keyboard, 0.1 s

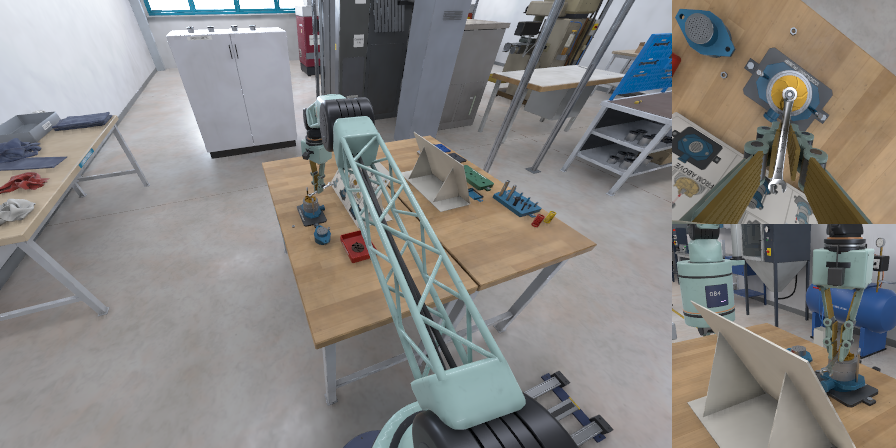R -87 720 1082, 0 100 0, -73 0 68, 12. Camera 858, 0 66 75, 100 0 0

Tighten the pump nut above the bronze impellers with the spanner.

> x6
